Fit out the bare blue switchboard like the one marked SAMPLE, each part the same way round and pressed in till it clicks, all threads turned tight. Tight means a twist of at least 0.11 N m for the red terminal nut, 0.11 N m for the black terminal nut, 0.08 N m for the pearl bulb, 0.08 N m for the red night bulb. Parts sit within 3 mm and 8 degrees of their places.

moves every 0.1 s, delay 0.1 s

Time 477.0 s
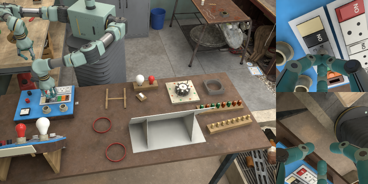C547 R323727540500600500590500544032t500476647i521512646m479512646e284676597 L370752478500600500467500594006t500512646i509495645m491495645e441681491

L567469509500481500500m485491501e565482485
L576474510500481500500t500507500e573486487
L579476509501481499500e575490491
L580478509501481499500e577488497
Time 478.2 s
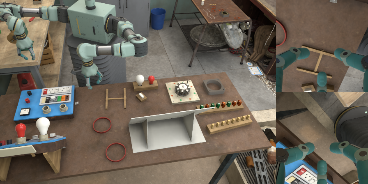C547 R324727540500600500590500544032t500476647i521512646m479512646e284676598 L440730485501600500419501559050t500533647i529484647m472484646e512670495

L560483508500486499500
L540489506500491499500
L522494504
hold
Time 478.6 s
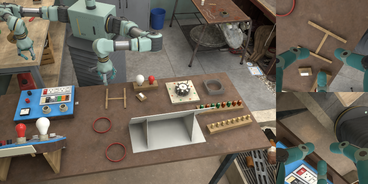C547 R324727540500600500590500544032t500476647i521512646m479512646e284676598 L457726487501600500411501546050t500533647i529484647m472484646e525670503

hold
hold
hold
hold
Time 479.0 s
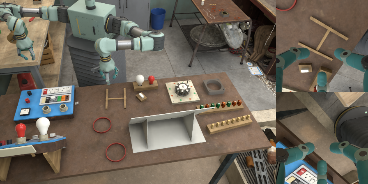C547 R324727540500600500590500544032t500476647i521512646m479512646e284676597 L459725487502600501411501546050t500533647i529484647m472484646e526670504

hold
hold
L499499501
hold
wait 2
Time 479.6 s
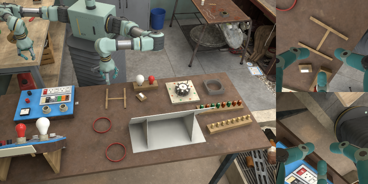C547 R324727540500600500590500544032t500476647i521512646m479512646e284676597 L458725487502600501411501546050t500533647i529484647m472484646e526670504

hold
B499502502
B498509508
B495520517
B491531526
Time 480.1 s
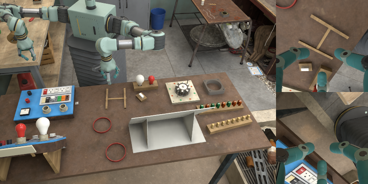C547 R327727538501600500589499546032t500476647i521512646m479512646e288676594 L463725488503600501410502544050t500533647i529484647m472484646e532670505

B488540535
B486548543
L503498501500500501500 B484555549
L500498501 B481560553
